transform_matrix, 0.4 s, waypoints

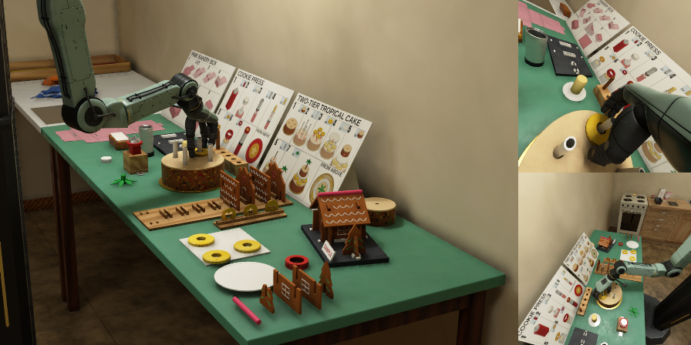R 491 294 95, 0 1 -100, 64 77 1, 75, tips 20 9 149, 31 103 150, 8 102 150, -13 50 71. Base. Camera 53 -2196 855, 23 92 -32, 97 -25 0
matrix: -0.767 0.642 0.005 0.491 0.642 0.767 0.009 0.294 0.002 0.010 -1.000 0.095; gripper: 0.075; thumb: 0.020 0.009 0.149; index: 0.031 0.103 0.150; middle: 0.008 0.102 0.150; ring: -0.013 0.050 0.071
base: 0.000 0.000 0.000

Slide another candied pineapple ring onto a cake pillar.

matrix: -0.766 0.642 -0.003 0.491 0.642 0.766 0.000 0.294 0.002 -0.002 -1.000 0.123; gripper: 0.077; thumb: 0.019 0.007 0.149; index: 0.031 0.104 0.150; middle: 0.009 0.104 0.150; ring: -0.013 0.049 0.079
